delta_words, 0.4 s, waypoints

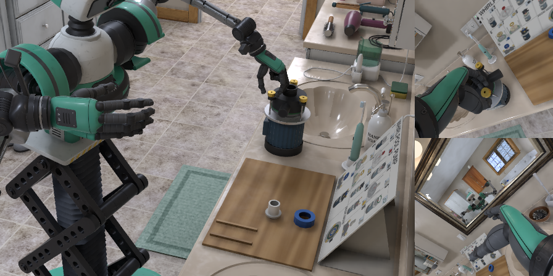R -127 492 963, 74 4 67, 67 -6 -74, 96, tips 15 -12 123, 21 106 124, 4 106 125, -13 107 122, -28 104 102. L 237 850 1733, 0 100 1, -97 0 22, 31, tips 15 -24 124, 24 -70 125, 6 -70 125, -10 -40 66, -22 -39 59. Base. Camera 1077, 2 51 86, 100 -4 0

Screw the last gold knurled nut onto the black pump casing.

R right 0 L right 1 away 1 close 8t500496500i500505500m500505500r500500500l500500500 B500500500
